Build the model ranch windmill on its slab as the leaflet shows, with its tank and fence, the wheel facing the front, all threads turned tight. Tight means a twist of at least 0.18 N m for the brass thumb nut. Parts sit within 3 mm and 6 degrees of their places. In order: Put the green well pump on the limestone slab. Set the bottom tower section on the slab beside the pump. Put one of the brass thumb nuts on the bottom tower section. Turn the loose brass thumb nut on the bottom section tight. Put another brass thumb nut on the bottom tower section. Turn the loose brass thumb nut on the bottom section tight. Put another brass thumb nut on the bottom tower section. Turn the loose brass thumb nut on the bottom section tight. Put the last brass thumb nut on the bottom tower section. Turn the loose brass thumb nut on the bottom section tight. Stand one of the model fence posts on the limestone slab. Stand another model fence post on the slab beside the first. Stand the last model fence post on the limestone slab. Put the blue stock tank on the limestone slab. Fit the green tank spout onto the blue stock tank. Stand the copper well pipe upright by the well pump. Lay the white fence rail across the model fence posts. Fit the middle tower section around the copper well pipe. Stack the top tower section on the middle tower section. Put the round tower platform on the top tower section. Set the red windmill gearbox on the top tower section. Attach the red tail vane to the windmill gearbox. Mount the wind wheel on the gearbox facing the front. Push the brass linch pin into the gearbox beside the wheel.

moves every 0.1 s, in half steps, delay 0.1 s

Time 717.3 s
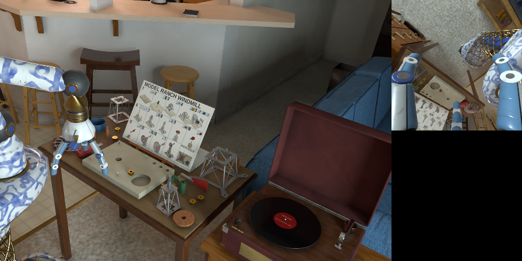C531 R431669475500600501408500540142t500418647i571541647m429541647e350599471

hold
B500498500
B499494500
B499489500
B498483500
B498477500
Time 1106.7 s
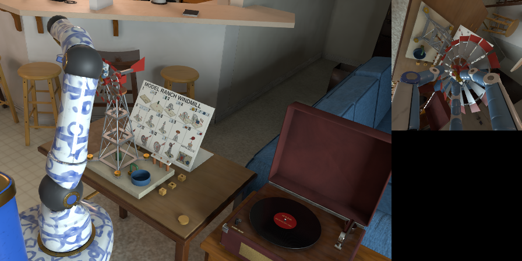C531 R423639571536580548546440566030t500465647i515507643m485507642e437590468

R493490493i496499500
Ri497499501m503500501
Rm501500501
Rm500501501
R498496497t500506500i514509502m486509502e506500501
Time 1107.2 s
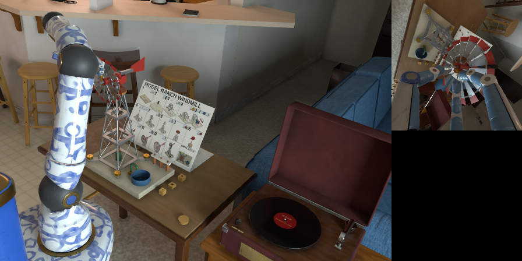C531 R421637569536580548546440566025t500465647i512506644m488506644e436590467

R489480483t500499500i519512502m481511502
R480464468t500493500i522513502m478513502
R465446451t500487500i519511501m481511501
R461436444m488507500
R462438446
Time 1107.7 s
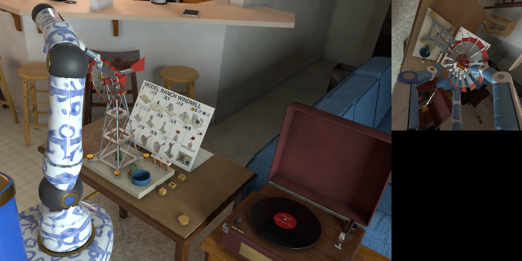C531 R414626560536580548546440566070t500456647i537521647m463521647e429587458

R466448453
R474460462
R483472473e469500477
R492484486e496500493
hold
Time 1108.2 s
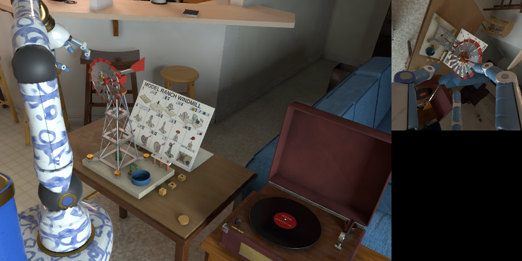C531 R408617551536580548546440566075t500455647i539523647m461523647e418586449

R502500499
R499500498
hold
hold
hold
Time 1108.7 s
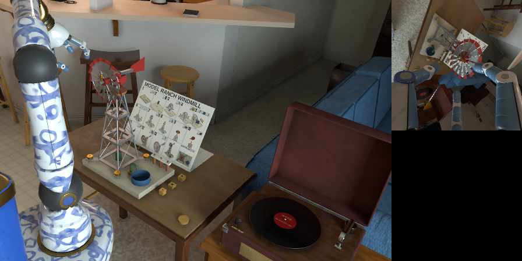C531 R408617551536580547546441566075t500455647i539523647m461523647e418586450

hold
hold
hold
hold
hold
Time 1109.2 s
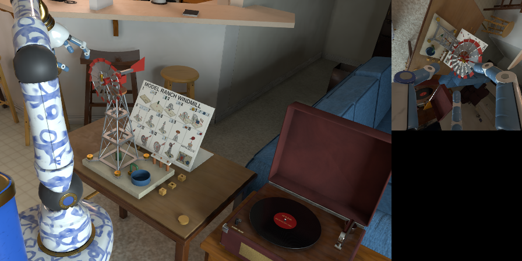C531 R408617551536580547546441566075t500455647i539523647m461523647e418586450

hold
hold
hold
hold
hold
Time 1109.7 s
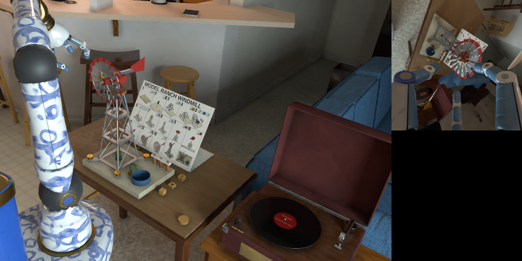C531 R408617551536580547546441566075t500455647i539523647m461523647e418586450

done
